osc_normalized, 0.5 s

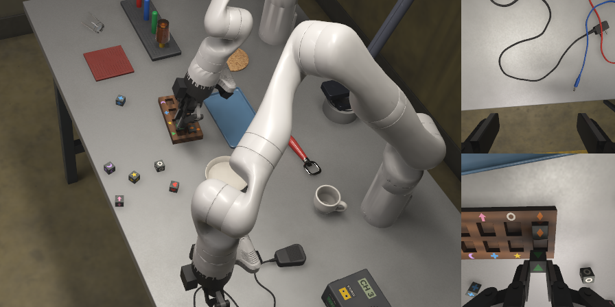R 454 -32 925, 26 -3 -96, 7 100 -1, 19. L 583 475 1006, 0 0 -100, 0 100 0, 85. Camera 879 968 2173, -31 -54 -78, -93 36 12

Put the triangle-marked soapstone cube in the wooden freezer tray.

[-0.010, 0.015, -0.017, -0.002, -0.003, 0.026, 0.78, 0.000, 0.000, 0.000, 0.000, 0.000, 0.000, -1.00]
